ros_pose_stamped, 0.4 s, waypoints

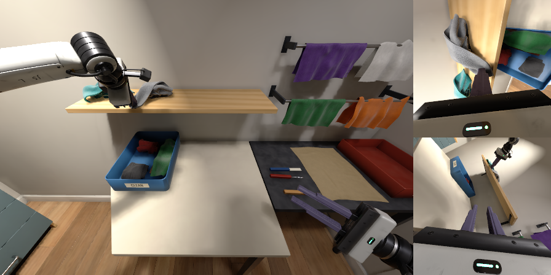R 377 -279 185, 68 74 1, 36 -34 87, 29. L 664 284 359, 69 22 -69, -66 -21 -72, 0. Base. Head 0 38. Camera 156 0 576, 79 0 -61, 0 -100 0
right_pose: {position: {x: 0.3772, y: -0.2789, z: 0.1846}, orientation: {x: 0.417, y: 0.569, z: 0.705, w: 0.079}}
right_gripper: {position: 0.0289}
left_pose: {position: {x: 0.6642, y: 0.2839, z: 0.3586}, orientation: {x: -0.741, y: 0.543, z: -0.233, w: 0.318}}
left_gripper: {position: 0.0000}
base: {forward: 0.0000, left: 0.0000, turn_left: 0.000}
head: {pan: -0.002, tilt: 0.659}

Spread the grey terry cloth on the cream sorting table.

right_pose: {position: {x: 0.3774, y: -0.2786, z: 0.1845}, orientation: {x: 0.417, y: 0.569, z: 0.704, w: 0.079}}
left_pose: {position: {x: 0.6607, y: 0.2837, z: 0.3537}, orientation: {x: -0.743, y: 0.545, z: -0.229, w: 0.314}}
left_gripper: {position: 0.0001}
